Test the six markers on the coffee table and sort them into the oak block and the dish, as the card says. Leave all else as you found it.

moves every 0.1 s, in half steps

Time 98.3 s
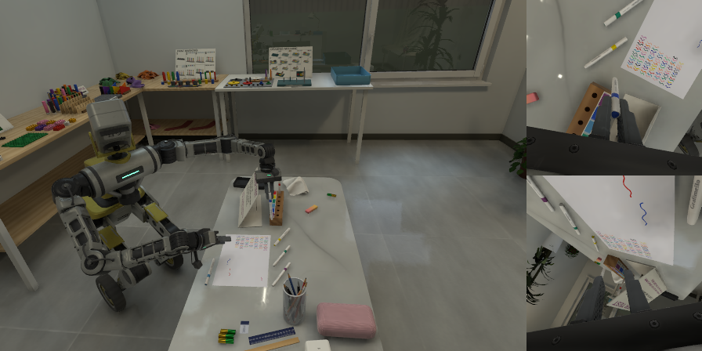C530 R456706483566549557427560532028e349691441 L502691537503599483402500480010e451652598

L553498606533462510500e506478485
L540500582525470505500
L525502553517482504500
L513502527510492501500
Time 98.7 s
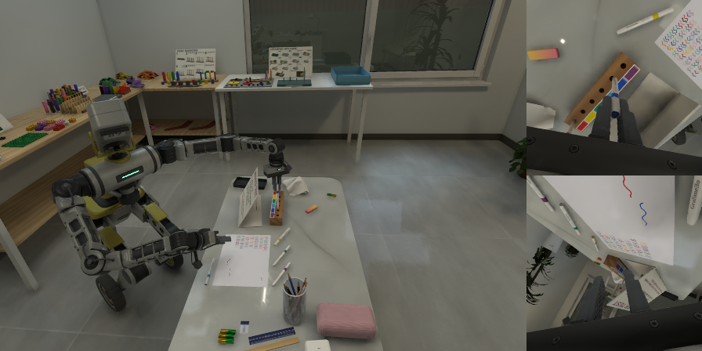C530 R456706483566549557427560532028e349691441 L509691552500600499407499462010e452649595

hold
hold
hold
L500504502
L500508502
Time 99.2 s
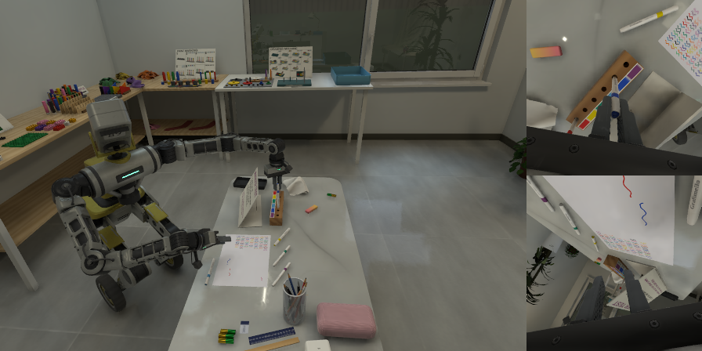C530 R456706483566549557427560532028e349691441 L509691553500600500408500462010e452648595

L502510500502500502500
L502512500
L500514500
L500514500
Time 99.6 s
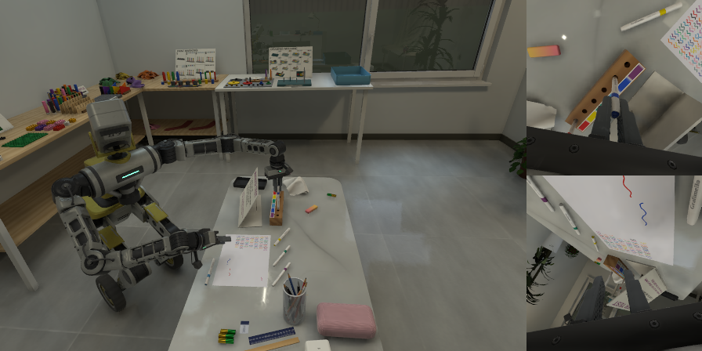C530 R456706483566549557427560532028e349691441 L510694553499600502408500462010e453649594

L500514500
L500512500
L500508500
L500504500
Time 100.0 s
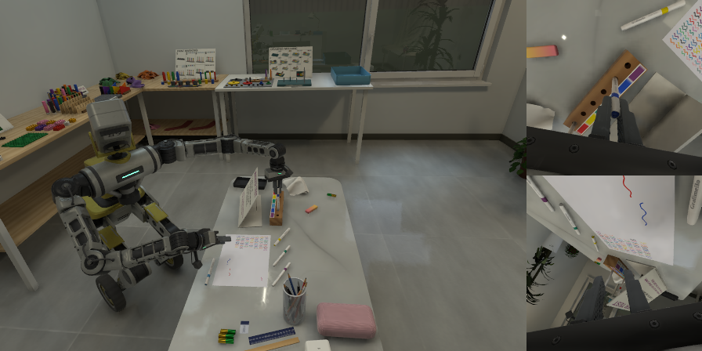C530 R456706483566549557427560532028e349691441 L510696553500600501408500462010e452650595

hold
hold
L500506500
L500512500
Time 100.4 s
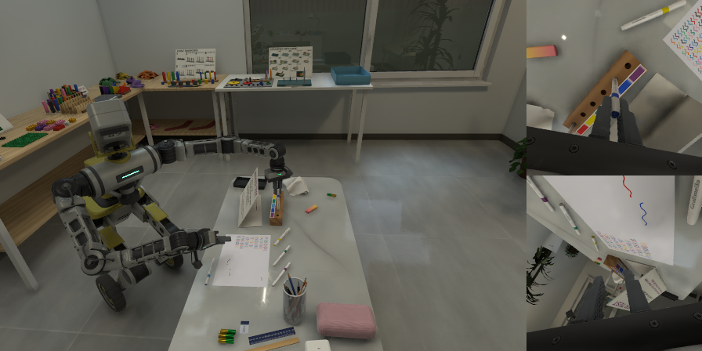C530 R456706483566549557427560532028e349691441 L510698553499600501408500462010e452651595

L500522500
L500528500
L500528500
L500524500
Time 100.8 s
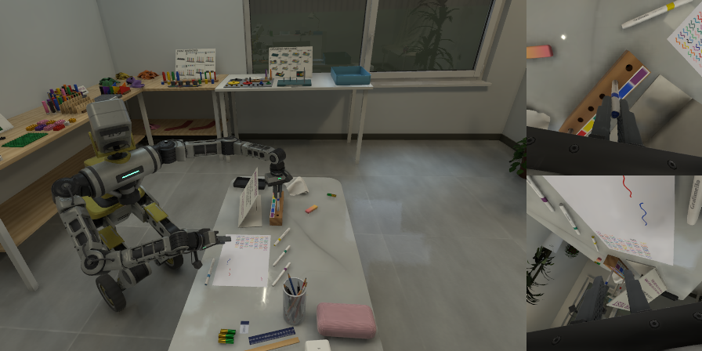C530 R456706483566549557427560532028e349691441 L510703553499600502408500462010e452652595

L500518500
L500510500500500500512
hold
hold
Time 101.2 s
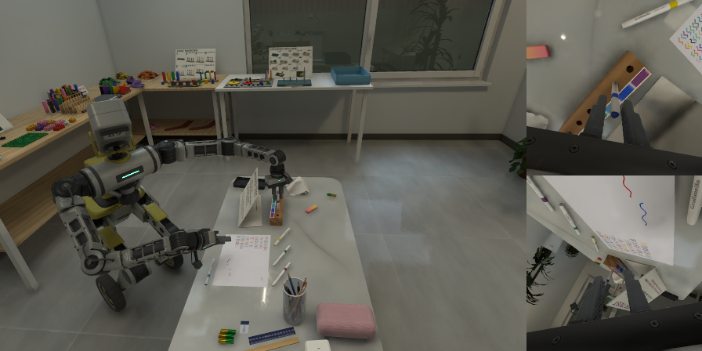C530 R456706483566549557427560532028e349691441 L510705553499600501408500462022e452653595

hold
L500498500
L500488500
R500500500500498500505 L500474498500500500506
R500500500494494499500 L495454495498502498500
